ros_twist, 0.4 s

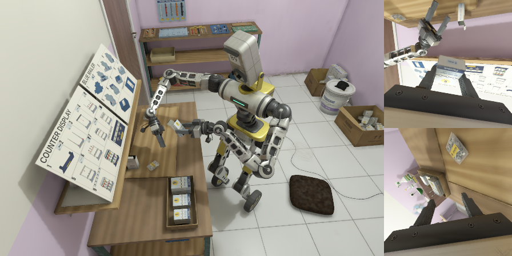R 492 -244 128, 26 76 -60, -46 -45 -76, 63. L 451 -114 322, 48 -85 -22, 87 44 22, 51. Base. Camera 965 527 1104, -49 -53 -69, -70 71 -4

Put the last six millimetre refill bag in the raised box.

right_twist: {linear: {x: 0.032, y: 0.000, z: -0.056}, angular: {x: -1.25, y: -0.69, z: 0.25}}
right_gripper: {position: 0.063}
left_twist: {linear: {x: -0.003, y: 0.100, z: -0.097}, angular: {x: -0.31, y: 0.24, z: 0.83}}
left_gripper: {position: 0.048}
cmd_vel: {linear: {x: 0.000, y: 0.000}, angular: {z: 0.000}}
